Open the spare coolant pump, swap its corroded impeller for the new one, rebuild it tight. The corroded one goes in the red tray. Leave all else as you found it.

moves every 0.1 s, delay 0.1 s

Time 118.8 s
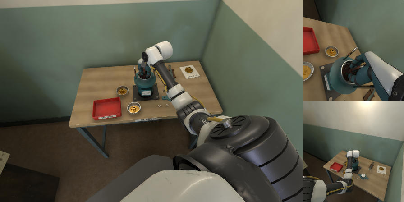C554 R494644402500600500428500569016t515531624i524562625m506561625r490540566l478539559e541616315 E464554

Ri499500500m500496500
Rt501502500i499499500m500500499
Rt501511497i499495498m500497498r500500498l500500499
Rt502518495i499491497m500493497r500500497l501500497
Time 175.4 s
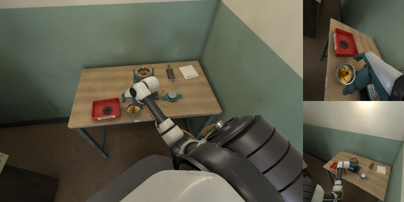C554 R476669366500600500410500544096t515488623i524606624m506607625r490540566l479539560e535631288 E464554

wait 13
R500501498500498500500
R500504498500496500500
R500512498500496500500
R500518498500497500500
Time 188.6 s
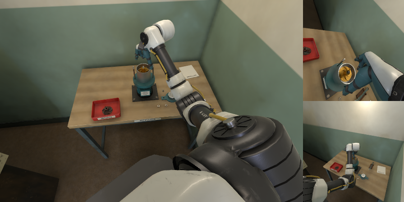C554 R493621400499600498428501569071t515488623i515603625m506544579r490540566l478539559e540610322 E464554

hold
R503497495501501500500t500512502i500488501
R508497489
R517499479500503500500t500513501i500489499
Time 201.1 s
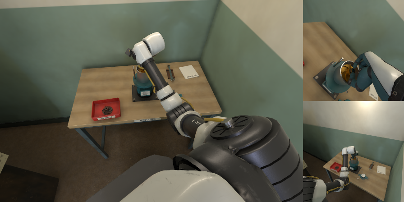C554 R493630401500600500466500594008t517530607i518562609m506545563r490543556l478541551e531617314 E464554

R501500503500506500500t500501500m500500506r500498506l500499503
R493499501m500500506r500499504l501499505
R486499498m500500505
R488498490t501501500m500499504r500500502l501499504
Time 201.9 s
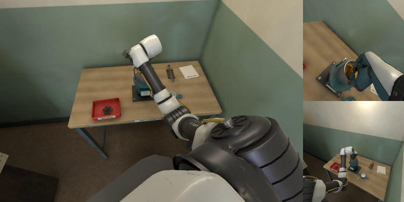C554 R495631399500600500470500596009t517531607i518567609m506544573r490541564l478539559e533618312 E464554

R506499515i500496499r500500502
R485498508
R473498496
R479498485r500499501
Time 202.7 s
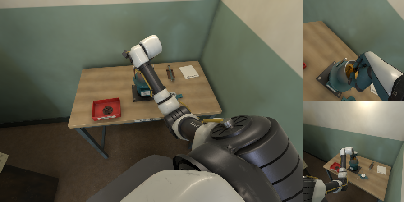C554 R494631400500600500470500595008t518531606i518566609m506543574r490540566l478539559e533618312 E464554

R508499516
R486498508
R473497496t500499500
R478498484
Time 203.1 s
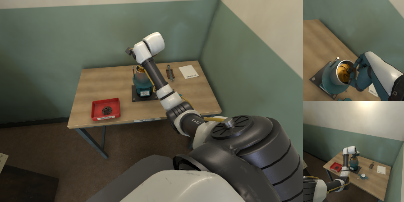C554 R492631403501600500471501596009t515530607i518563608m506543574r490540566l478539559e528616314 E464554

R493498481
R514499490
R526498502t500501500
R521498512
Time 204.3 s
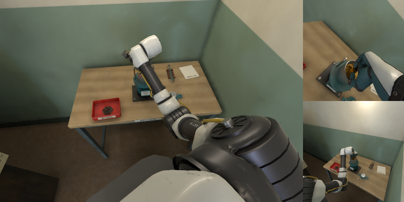C554 R494631400500600500470500595009t518531606i517566609m506543574r490540566l478539559e533618312 E464554

R508499515
R486497508
R473498496
R479498485
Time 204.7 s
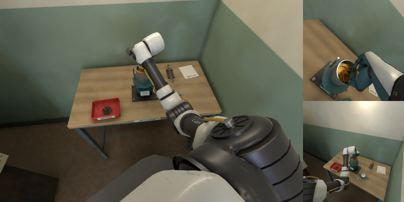C554 R492631403500600500471501596009t515530607i518563608m506543574r490540566l478539559e528616314 E464554

R492498481
R514499490
R526498501
R522498513
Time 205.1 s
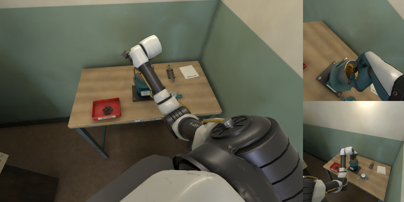C554 R494631400500600500470500595009t518531606i518566609m506543574r490540566l478539559e533618312 E464554

R509499515
R486498508
R472497496
R478497485
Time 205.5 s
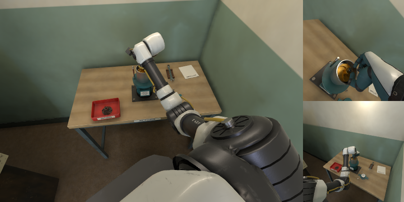C554 R492631403500600500471501596009t515530607i518563608m506543574r490540566l478539559e528616314 E464554

R492497481
R514499489
R527499501
R529498511
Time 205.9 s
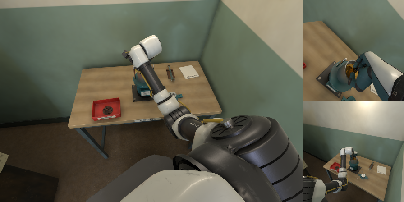C554 R494631400500600500470500595009t518531606i518566609m506543574r490540566l478539559e533618312 E464554

R524497514500501500500
R511496509
R502497503
hold
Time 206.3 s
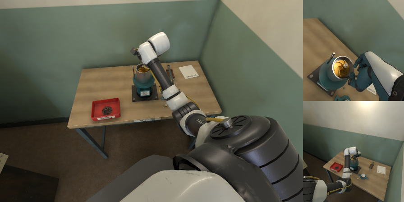C554 R499631403500600500471500596007t518531606i518563608m506543574r490540566l478539559e537616314 E464554

hold
hold
hold
hold
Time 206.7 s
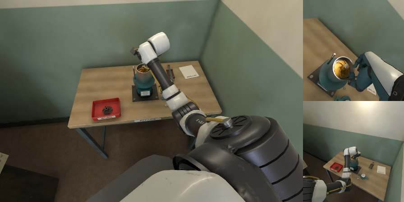C554 R500631404500600500471500596007t518531606i518563608m506543574r490540566l478539559e537616315 E464554

R493499500
R484499501
R473499497
R470499491
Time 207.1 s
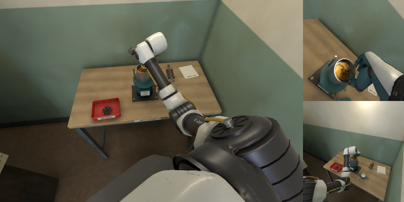C554 R495631404500600500471500596008t518531606i518563608m506543574r490540566l478539559e531616314 E464554

R480499484
R493498482
R514499490
R526498501
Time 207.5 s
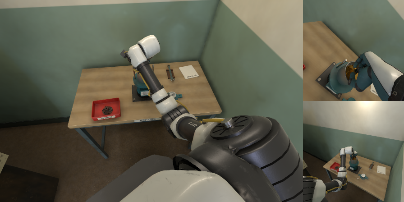C554 R492631399500600500471499596008t518531606i518564608m506543574r490540566l478539559e530619311 E464554

R521498512
R507499515
R485498508
R473498496
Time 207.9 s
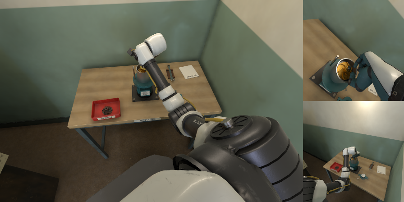C554 R494631404500600500471500596007t518531606i518563608m506543574r490540566l478539559e531616314 E464554

R479498485
R492498481
R514499489
R526498501
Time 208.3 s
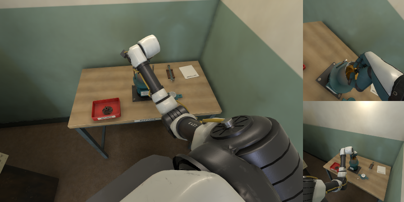C554 R492631399500600500471500596008t518531606i518564608m506543574r490540566l478539559e530619311 E464554

R522498513
R509499516
R486498508
R472497496
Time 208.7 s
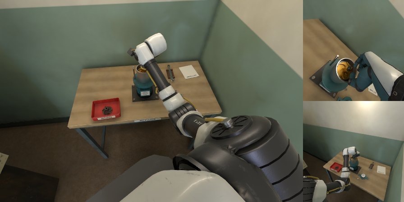C554 R494631404500600500471500596007t518531606i518563608m506543574r490540566l478539559e531616314 E464554

R478498484
R492497481
R514499490
R526498502
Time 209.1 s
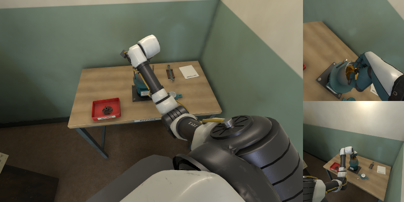C554 R492631399500600500471500596008t518531606i518564608m506543574r490540566l478539559e530619311 E464554

R522499513
R508499515
R486498508
R472497496
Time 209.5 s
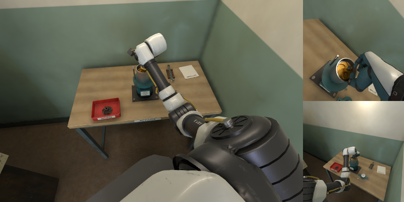C554 R494631404500600500471500596007t518531606i518563608m506543574r490540566l478539559e531616314 E464554

R478498485
R491498481
R514499489
R527498501
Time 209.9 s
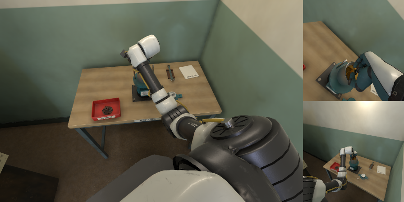C554 R492631399500600500471500596008t518531606i518564608m506543574r490540566l478539559e530619311 E464554

R522498513
R509499516
R485498508
R472497496
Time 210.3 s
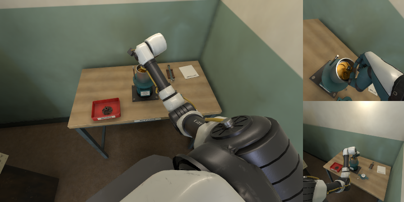C554 R495631404500600500471500596007t518531606i518563608m506543574r490540566l478539559e531616314 E464554

R478498484
R492498481
R514499489
R526498501
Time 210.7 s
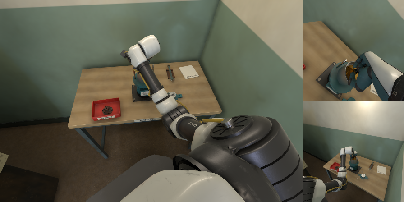C554 R492631399500600500471500596008t518531606i518564608m506543574r490540566l478539559e530619311 E464554

R522498513
R509499516
R486498508
R472497496
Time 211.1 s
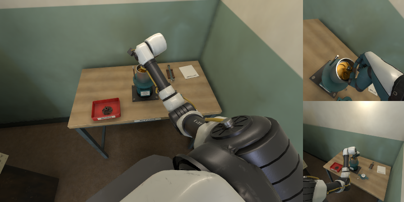C554 R495631404500600500471500596007t518531606i518563608m506543574r490540566l478539559e531616314 E464554

R478498484
R492498481
R514500490
R526498502
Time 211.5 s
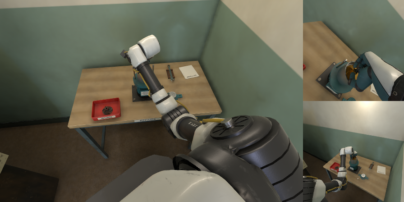C554 R492631399500600500471500596008t518531606i518564608m506543574r490540566l478539559e530619311 E464554

R522498512
R509499515
R486498507
R472497496
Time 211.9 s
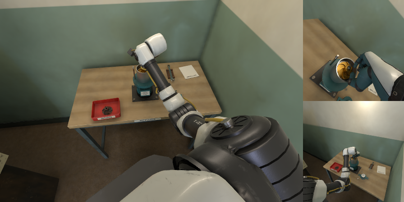C554 R495631404500600500471500596007t518531606i518563608m506543574r490540566l478539559e531616314 E464554

R477498485
R492497483
R514499491
R526498502
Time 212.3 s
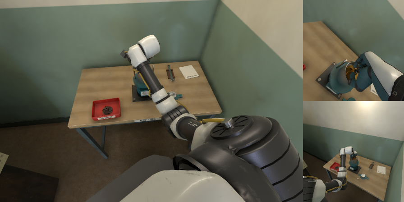C554 R492631399500600500471500596008t518531606i518564608m506543574r490540566l478539559e530618311 E464554

R521499512
R509499514
R486498506
R473497497
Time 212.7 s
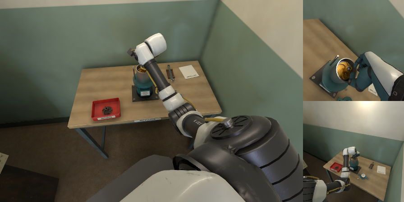C554 R494631403500600500471500596007t518531606i518563608m506543574r490540566l478539559e531616314 E464554

R476498493
R486497496
hold
hold
